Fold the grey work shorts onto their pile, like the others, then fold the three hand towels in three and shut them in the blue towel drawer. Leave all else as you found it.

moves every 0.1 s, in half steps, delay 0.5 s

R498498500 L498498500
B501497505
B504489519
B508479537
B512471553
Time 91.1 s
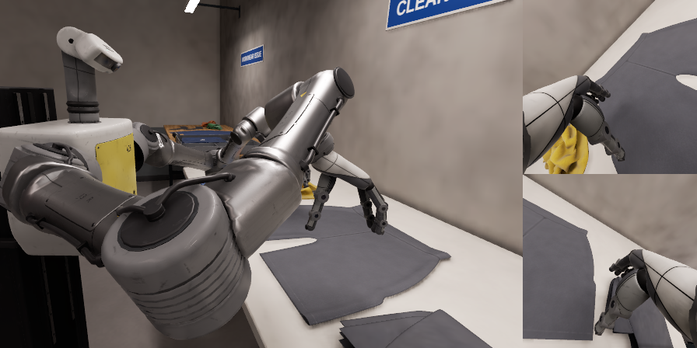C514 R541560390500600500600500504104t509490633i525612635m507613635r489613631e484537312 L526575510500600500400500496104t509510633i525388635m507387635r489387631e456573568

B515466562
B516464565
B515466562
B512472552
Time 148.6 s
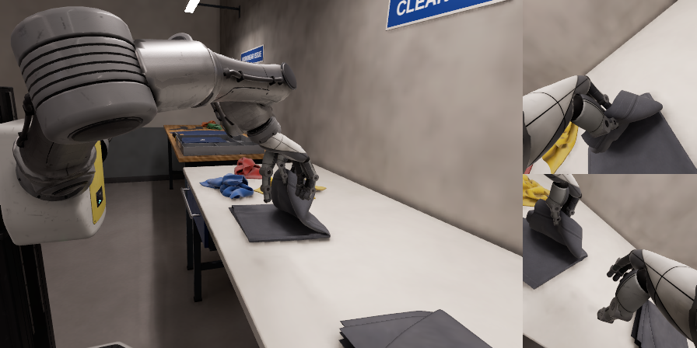C514 R515556419500600500591500541069t512509634i525594635m507594636r488594632e459500328 L524565481500600500405500468001t516463634i527446636m502446637r489450631e436473522

L459532488500502502500t504468487
L459532488500502502500t504468487
L459532488500504500500t504468486
L459532490t504468486
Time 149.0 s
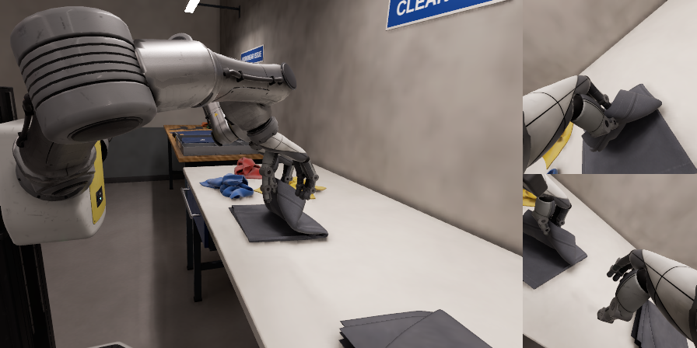C514 R515556419500600500591500541069t512509634i525594635m507594636r488594632e459500328 L517572478500600500405500469001t516463634i527446636m502446637r489450631e436473522

L459532488t504468486
L459532488500502502500t504468486e513514493
L459532488500504502500t504468486e513514493
L461530488t504468486e514518495
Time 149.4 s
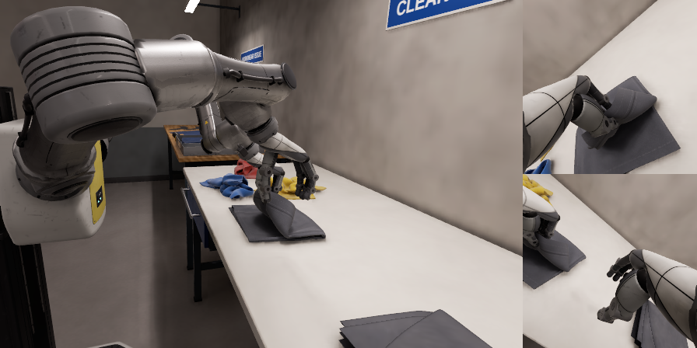C514 R515556419500600500591500541069t512509634i525594635m507594636r488594632e459500328 L509579475500600500404500471001t516463634i527446636m502446637r489450631e437474522

L465528491t504468486e514518497
L469524491500502500500t504468486e512516497
L476516494t504468486e508512497
L484508497t504468486e506508499
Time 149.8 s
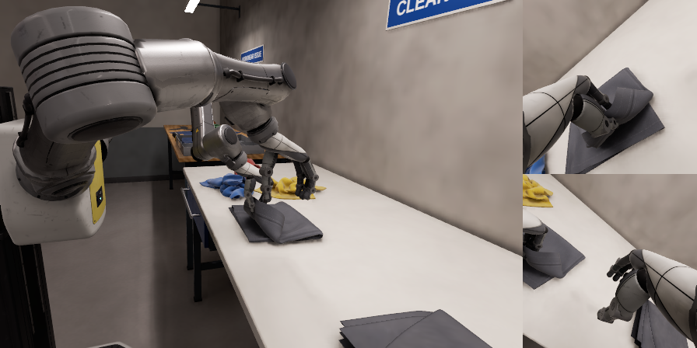C514 R515556419500600500591500541069t512509634i525594635m507594636r488594632e459500328 L500587472500600500404500473001t516463634i527446636m502446637r489450631e439477522

Lt504468486e504504500
Lt504468486
Lt504468486
Lt504468486
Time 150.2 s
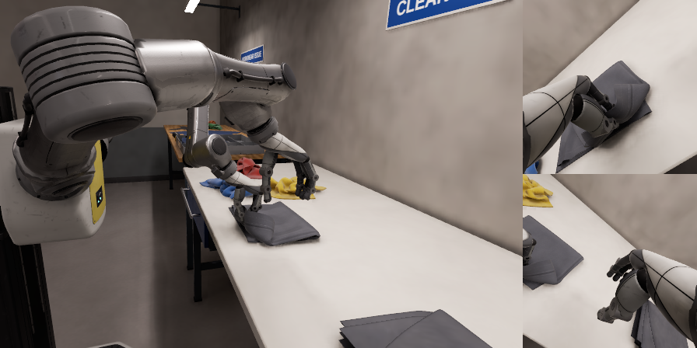C514 R515556419500600500591500541069t512509634i525594635m507594636r488594632e459500328 L494593470500600500403500474001t516463634i527446636m502446637r489450631e441480522

Lt504468486
Lt504468486
Lt504468486
Lt504468486
Lt503470488i493517492m503511494r500497501
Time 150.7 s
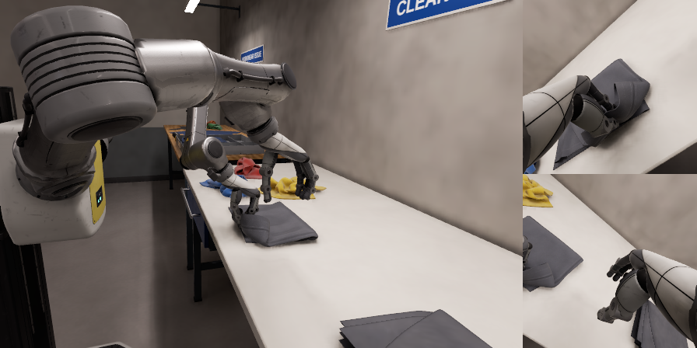C514 R515556419500600500591500541069t512509634i525594635m507594636r488594632e459500328 L492594470500600500403500475001t516463634i527446636m502446637r489450631e442480522

Lt501485494i498501499m504498498r500485503
Lt498509499i498481501m504479500r499473504
Lt496525500i498468500m501466500r499467500
Lt495528500i498473499m501474499r500479498
Lt497517500i498482498m501486498r501491498
Lt499505499i499493499m501496498r501494499
Lt500499500
Lm500499500
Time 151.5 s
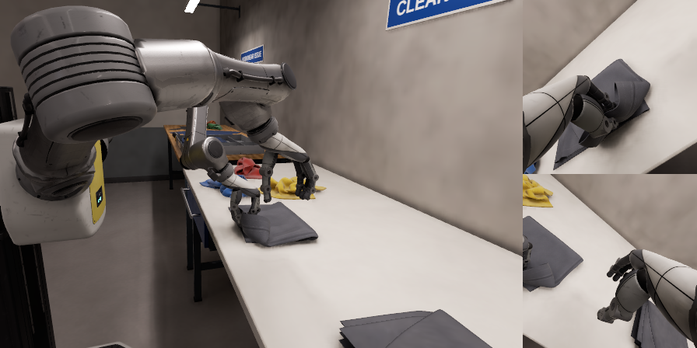C514 R515556419500600500591500541069t512509634i525594635m507594636r488594632e459500328 L492594470500600500403500475007t517462633i527440637m505438637r488435634e442480522

hold
hold
hold
Li500501500
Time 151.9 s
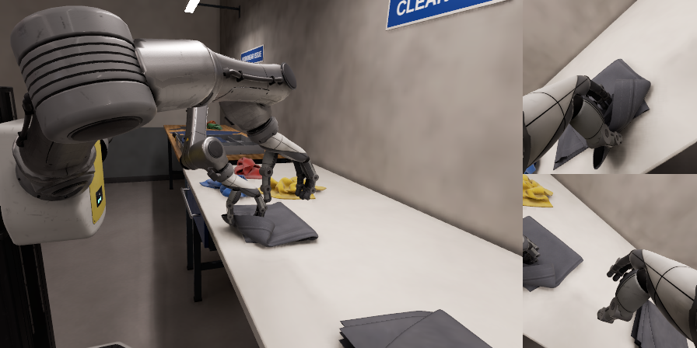C514 R515556419500600500591500541069t512509634i525594635m507594636r488594632e459500328 L492594469500600500403500475060t512488634i525412635m507412635r489414632e442480522

L494500499
L492500497498500502500
L489498493498500504500
L487498491497500506500
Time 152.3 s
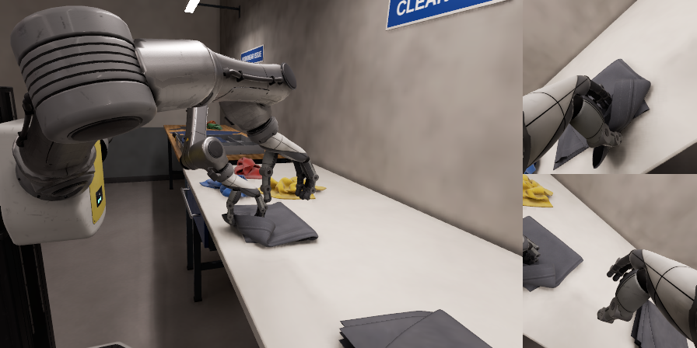C514 R515556419500600500591500541069t512509634i525594635m507594636r488594632e459500328 L492594469500600500403500475060t512487634i525411635m507411635r489411631e442480522

L483498488499500506500
L481498488499500508500
L481498486497500508500
L481498486497500508500e497494486
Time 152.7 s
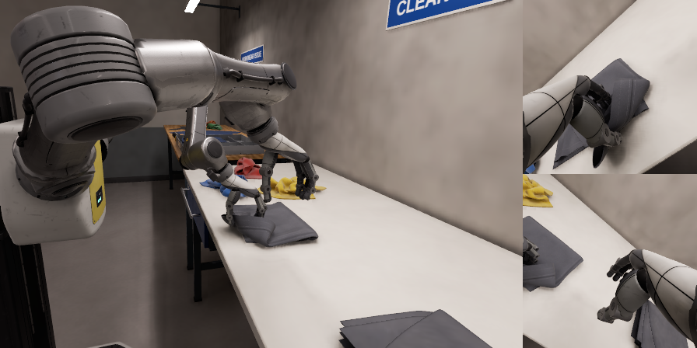C514 R515556419500600500591500541069t512509634i525594635m507594636r488594632e459500328 L491594469499600500403499475060t512487634i525412635m507411635r489411631e442480522

L481498486497500508500e495492484
L481498486499502508500
L481498486499502508500
L483498486497500508500
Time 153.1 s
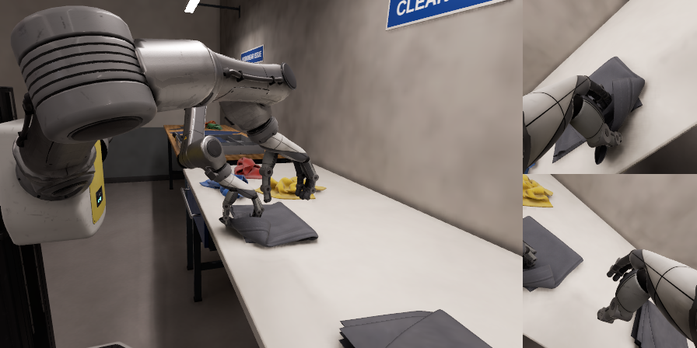C514 R515556419500600500591500541069t512509634i525594635m507594636r488594632e459500328 L488594467495600499403494475060t512487634i525412635m507411635r489411631e441479520

L483498486497500508500
L483500486497500508500
L481500484497500508500
L481498486499500508500
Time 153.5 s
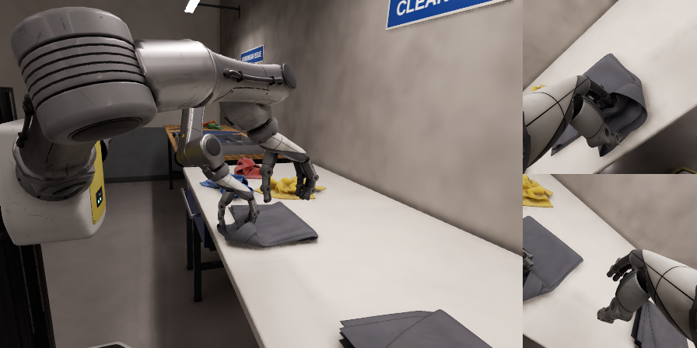C514 R515556419500600500591500541069t512509634i525594635m507594636r488594632e459500328 L485594464489599497404489475060t512487634i525412635m507411635r489411631e441478518

L481498486499500508500
L481498486497500506500i500499500
L481500486497500506500
L481500488499500506500
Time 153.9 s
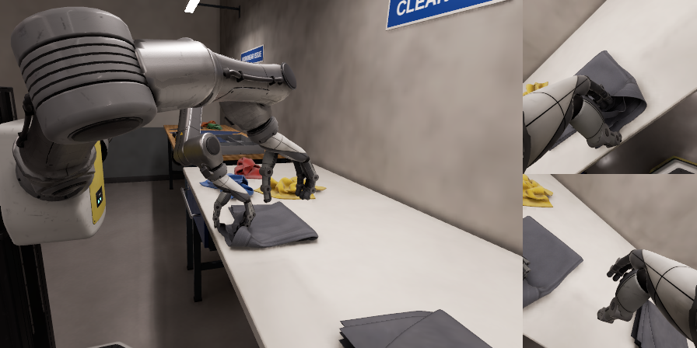C514 R515556419500600500591500541069t512509634i525594635m507594636r488594632e459500328 L481594460483598496405483475060t512487634i525412635m507411635r489411631e440477516

L481500488499500506500e499496486
L479498488497500506500
L479498488497500506500
L481500488497500508500
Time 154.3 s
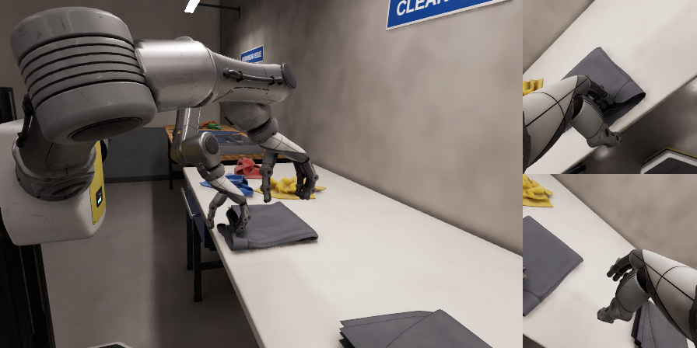C514 R515556419500600500591500541069t512509634i525594635m507594636r488594632e459500328 L478594457478597494406478476059t512487634i525412635m507411635r489411631e440477514

L481500488497500508500
L481500488499500506500
L481498490500500504500
L485498491500500504500
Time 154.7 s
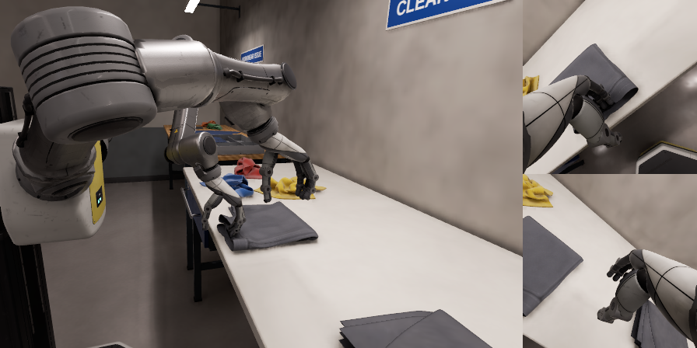C514 R515556419500600500591500541069t512509634i525594635m507594636r488594632e459500328 L474594454474596493407473476060t512487634i525411635m507411635r489411631e440476512

L488500495498500504500
L492498499
L498490504
L501476508500500502500
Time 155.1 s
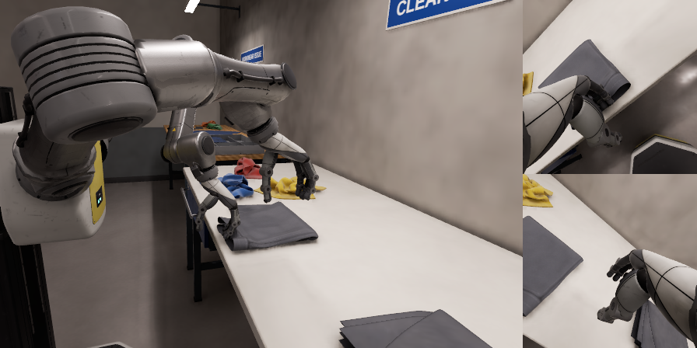C514 R515556419500600500591500541069t512509634i525594635m507594636r488594632e459500328 L470594451469595492408468476060t512487634i525411635m507411635r489411631e440476511

L507458515
L510444519500500502500e474472524
L512436523e469470529
L512434525500500502500e471474534
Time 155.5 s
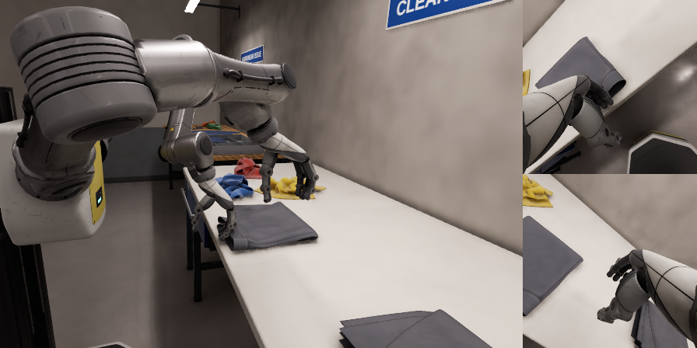C514 R515556419500600500591500541069t512509634i525594635m507594636r488594632e459500328 L468594450467594491409466476060t512487634i525411635m507411635r489411631e440476510

L512434523500500504500e475480536
L510442521e481486530
L507458515e488492521
L503474510e495496512
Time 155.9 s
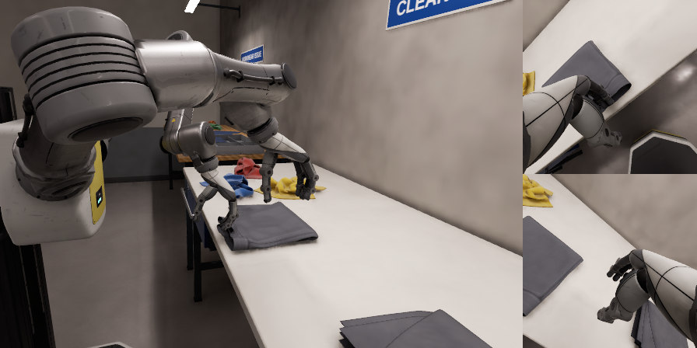C514 R515556419500600500591500541069t512509634i525594635m507594636r488594632e459500328 L470587452466594491409465476060t512487634i525411635m507411635r489411631e436472514

Le500500504
hold
hold
hold
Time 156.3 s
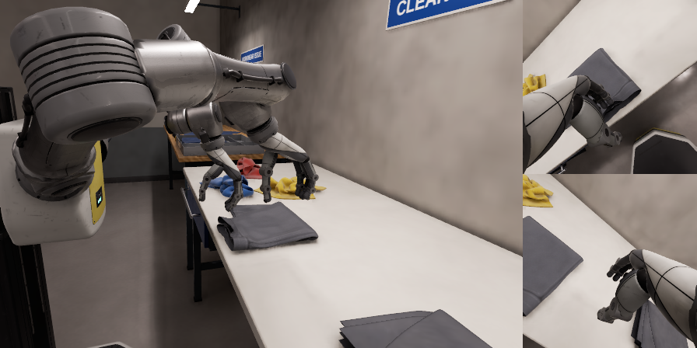C514 R515556419500600500591500541069t512509634i525594635m507594636r488594632e459500328 L472574457464593490410463476060t512487634i525411635m507411635r489411631e430467521

R501498506i500498500m500498500r500498500 L501496510t500503500i500498500m500498500r500498500
R505500512t500501499m500499499 L508494521500500498500i500497500m500497500r500497500
R512504523t500508499i500495500m500497499 L520492540501500494500m500498500
R517506532498500502500t500501500i500499500m500499500 L531492557503500490500
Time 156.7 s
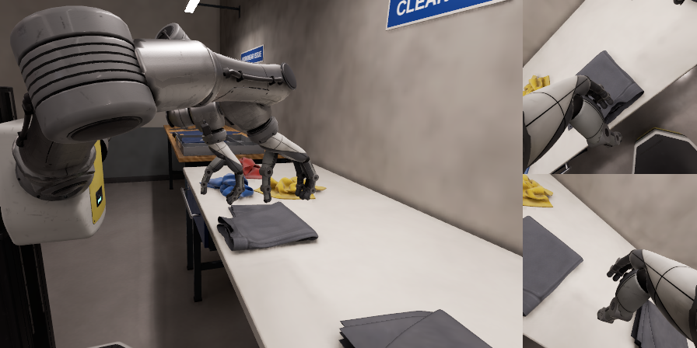C514 R515556419500600500591500541069t512509634i525594635m507594636r488594632e459500328 L473570458464593491410463476060t512487634i525411635m507411635r489411631e429466523

R522510542 L540492572503500488500e488502541
R526514549 L545490576503500488500e488504543
R527518553500500500500i500501500 L547492577503500486500e490510545
R525520554500500502500 L547494575503500486500e492514543
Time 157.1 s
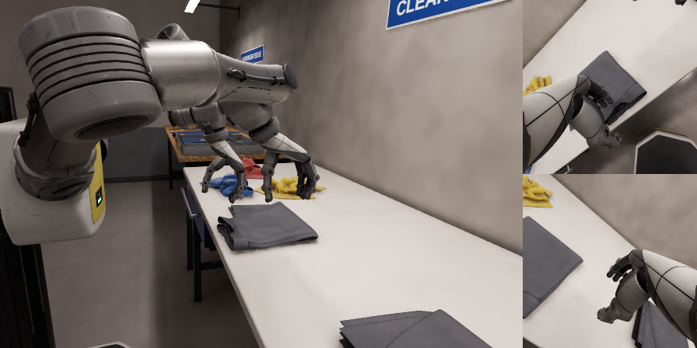C514 R516556421500600500591500541066t512510634i525592635m507592635r488592632e460500329 L474570461465593491410464476064t512489634i525409635m507409635r489408631e428466525

R523524556 L550496573503500486500e494516540
R523526556500500500500 L552496571503500486500e499516536
R523526558498500500500 L554500569503500488500e503520532
R523528560498500502500 L554504565503500490500
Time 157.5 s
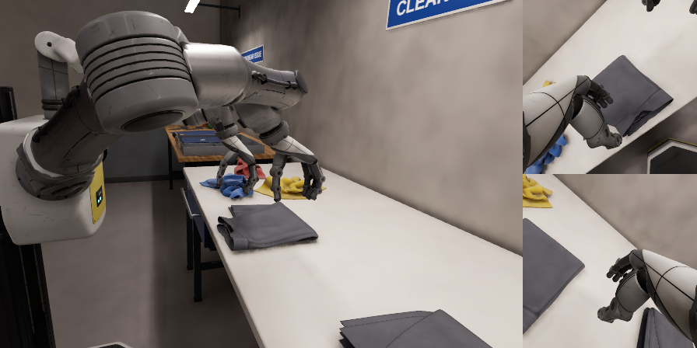C514 R522559430499600499591502541065t512510634i525591635m507591635r488592632e468499337 L484568476472596493407471476065t512489634i525408635m507409635r489408631e426466533

R521534562 L557514563503500490500
R520538564500500502500 L557524561503500490500
R518542568500500502500 L557536559501500492500e528542521
R516546570500500502500 L557544555501500492500e531546515
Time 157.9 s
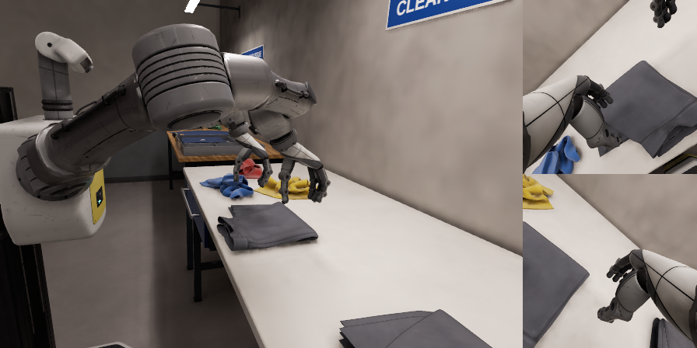C514 R527564441497600499591503541065t512510634i525591635m507591635r488592632e477499348 L495568491481598495405480476065t512489634i525408635m507409635r489408631e424469542

R512544565500500502500 L552546547501500492500
R511540555500500502500 L545542538
R507528539e518514548 L532530527501498494500
R502516524500500500500 L519518516
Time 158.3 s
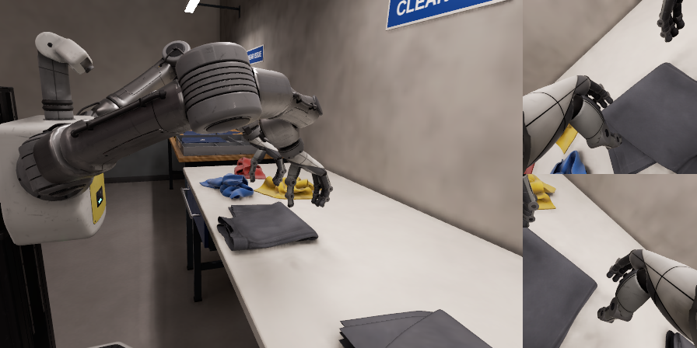C514 R532572454494600497591506541065t512510634i525591635m507591635r488592632e485501361 L508572504487599497404486475065t512489634i525408635m507409635r489408631e426475548

R499502512 L505506507
hold
R498498500
hold
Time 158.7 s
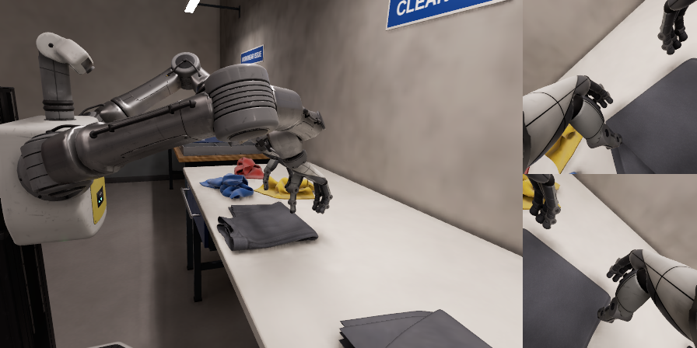C514 R535582467492600496591509541065t512510634i525591635m507591635r488592632e492506375 L519581514490599497404489475065t512489634i525408635m507409635r489408631e431483551

hold
L498498500
L498498498
R496498502
hold
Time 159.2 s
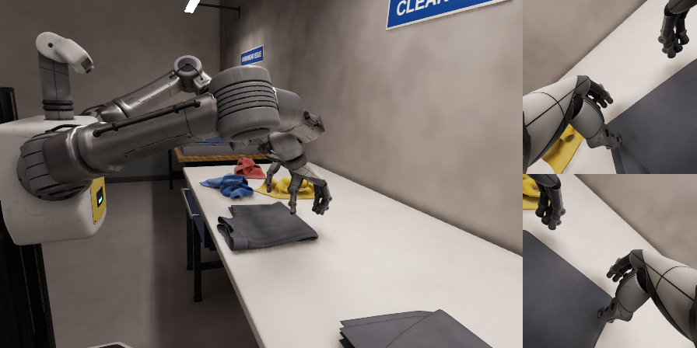C514 R536583469492600496591509541065t512510634i525591635m507591635r488592632e493506379 L520583515492600497404491475065t512489634i525408635m507409635r489408631e433486552

L498498500
hold
hold
R498500500 L498502500
R498506500 L498508498
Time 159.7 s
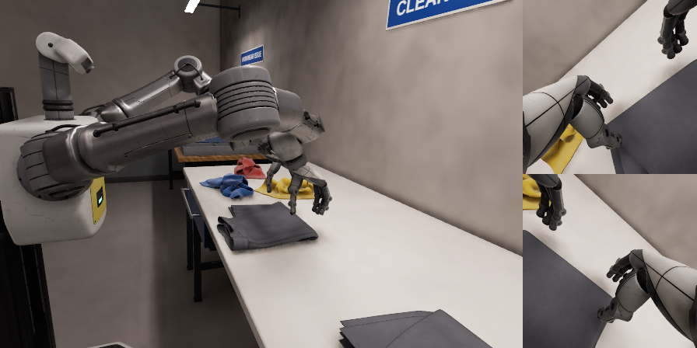C514 R535583469492600496591509541065t512510634i525591635m507591635r488592632e493506379 L521583515492600497404491475065t512489634i525408635m507409635r489408631e433486552

R498516500 L498516498
R498524500 L498524496
R498530500 L499532494
R498536500 L501536494
R498538500 L501536494e521524492
R498536500 L499536494e521524492
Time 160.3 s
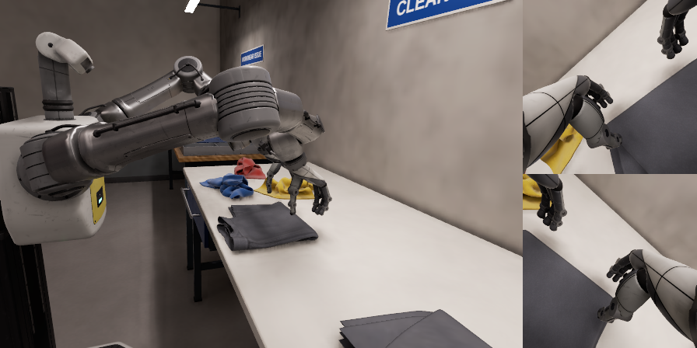C514 R535584469492600496591509541065t512510634i525591635m507591635r488592632e493507380 L521584515492600497404491475065t512489634i525408635m507409635r489408631e433487552

R498532500 L499532494
R498526500 L499528494
R498518500 L498520496
R498510500 L498510498
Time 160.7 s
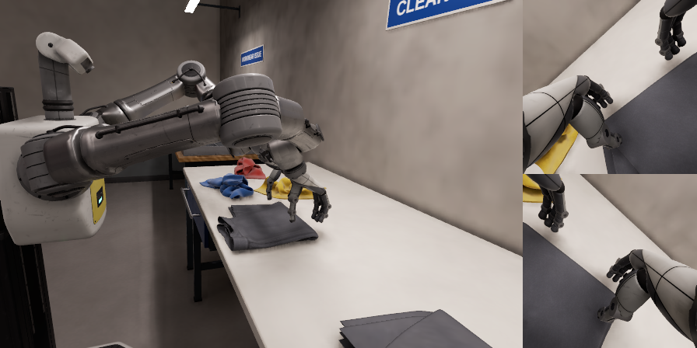C514 R536590469492600496591509541065t512510634i525591635m507591635r488592632e494510380 L521590513492600498404491475065t512489634i525408635m507409635r489408631e436491552

R498504500 L496504500
hold
R498500500
hold
